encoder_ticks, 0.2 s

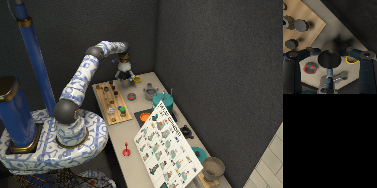R joints -71 67 -13 51 13 62 33, 327 568 864, 1 0 -100, 89 45 1, 51, tips 0 -35 139, 29 16 135, -28 16 135. Torso joints 576. Base. Camera 330 -799 1957, 6 74 -67, 100 -6 2
1245,2814,1900,2632,2192,2756,2419,51,0,-35,139,29,16,135,-28,16,135,576,0,0,2048

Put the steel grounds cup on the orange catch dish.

1248,2753,1899,2679,2187,2772,2411,36,0,-26,136,17,10,131,-18,10,130,576,0,0,2048
